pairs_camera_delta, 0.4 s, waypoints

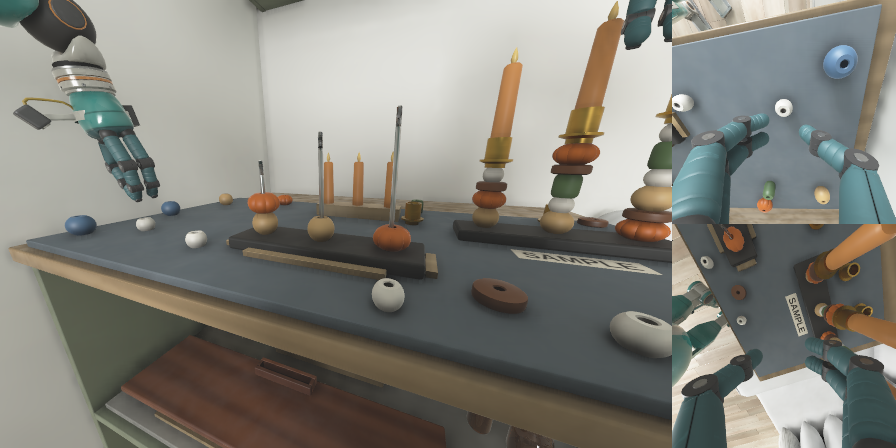R 276 -176 180, 1 96 28, 61 -23 76, 46, tips 0 -32 146, 12 31 147, -12 31 147. L -347 -59 390, 13 92 37, -85 -8 52, 33, tips 0 25 145, 12 -24 147, -12 -24 147. Base. Head -4 16. Camera 132, 0 -96 -27

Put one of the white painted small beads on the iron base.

R: position x=+0 y=+0 z=+0 grip=+1 thumb thumb_x=+0 thumb_y=-1 thumb_z=+0 index index_x=+0 index_y=+0 index_z=+0 middle middle_x=+0 middle_y=+0 middle_z=+0 | L: position x=-1 y=+53 z=+12 rotation rx=-0.5 ry=-0.2 rz=+0.5 grip=+1 thumb thumb_x=+0 thumb_y=+0 thumb_z=+0 index index_x=+0 index_y=+0 index_z=+0 middle middle_x=+0 middle_y=+0 middle_z=+0 | base forward=+0 left=+0 turn_left=+0.0
